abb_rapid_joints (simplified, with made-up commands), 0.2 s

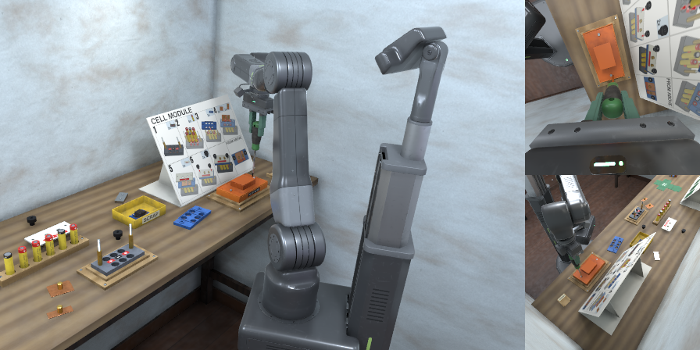R joints 61 29 62 0 88 65, 263 -492 1036, 0 0 -100, 81 -58 0, 31. Torso joints 342. Base. Camera 15 1059 1587, 12 -90 -41, -98 -17 8
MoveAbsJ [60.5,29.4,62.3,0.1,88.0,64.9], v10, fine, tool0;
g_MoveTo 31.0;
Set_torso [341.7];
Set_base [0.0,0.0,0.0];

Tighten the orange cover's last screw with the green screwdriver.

MoveAbsJ [60.4,29.1,62.7,-0.1,88.0,37.6], v20, fine, tool0;
g_MoveTo 21.5;
Set_base [-0.1,0.0,0.0];
